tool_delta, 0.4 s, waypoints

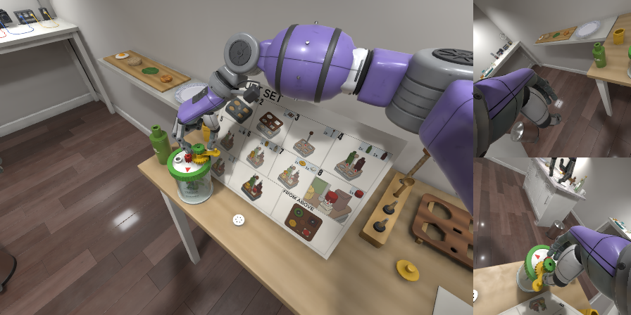R -89 343 371, -3 100 -6, -99 -4 -12, 36, tips 15 21 124, 24 72 125, 7 72 125, -10 40 66. L -401 264 208, 0 100 0, 29 0 -96, 28, tips 15 -25 124, 24 -68 125, 6 -68 125, -10 -41 66. Base. Head -12 46. Camera 1417, 0 72 70, 100 0 0

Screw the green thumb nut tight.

R501501500504504407499t500500500i500500500r500500500 L500500500500500500501t500500500i501500500m500500500r500500500 B500500500
